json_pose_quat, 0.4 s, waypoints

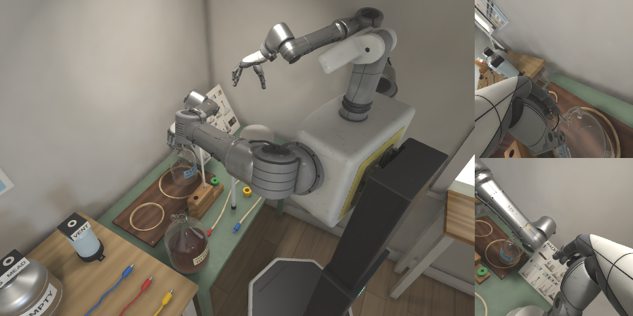R 579 -153 520, 0 0 -100, 87 49 0, 104, tips 9 -10 133, 25 111 135, 6 113 135, -12 113 132. L 756 121 241, 1 0 -100, -6 -100 0, 28, tips 15 -30 134, 25 -74 135, 7 -76 135, -11 -70 131. Base. Camera -186 598 1107, 54 -49 -69, -67 -74 0
{"right": {"position": [0.579, -0.153, 0.520], "rotation": [0.001, 0.504, 0.864, 0.001], "gripper": 0.104, "thumb": [0.009, -0.010, 0.133], "index": [0.025, 0.111, 0.135], "middle": [0.006, 0.113, 0.135], "ring": [-0.012, 0.113, 0.132]}, "left": {"position": [0.756, 0.121, 0.241], "rotation": [0.000, 1.000, -0.028, 0.003], "gripper": 0.028, "thumb": [0.015, -0.030, 0.134], "index": [0.025, -0.074, 0.135], "middle": [0.007, -0.076, 0.135], "ring": [-0.011, -0.070, 0.131]}, "base": [0.000, 0.000, 0.000]}

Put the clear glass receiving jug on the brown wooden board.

{"right": {"position": [0.578, -0.153, 0.520], "index": [0.025, 0.113, 0.135], "ring": [-0.012, 0.114, 0.132]}, "left": {"position": [0.750, 0.139, 0.260], "rotation": [0.000, 1.000, -0.028, 0.004], "gripper": 0.013, "thumb": [0.017, -0.058, 0.125], "index": [0.023, -0.057, 0.130], "middle": [0.007, -0.066, 0.132]}}
